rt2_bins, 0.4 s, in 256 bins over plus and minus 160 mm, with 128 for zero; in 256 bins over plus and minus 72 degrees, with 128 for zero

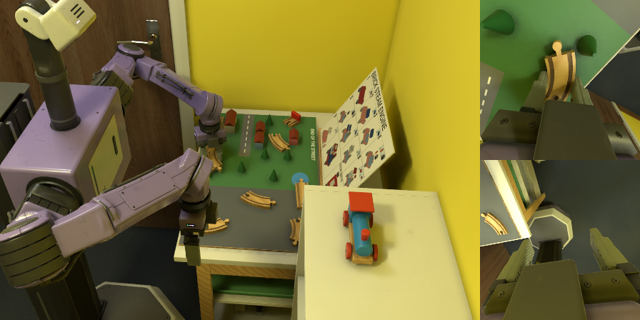R 383 -182 992, 0 0 -100, 0 -100 0, 94. L 322 361 771, 0 0 -100, -93 -38 0, 40. Base. Camera 562 -923 1882, -9 75 -65, 99 11 -1

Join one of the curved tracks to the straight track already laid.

0 128 128 128 128 128 128 0 128 129 123 128 128 128 180 128 128 128
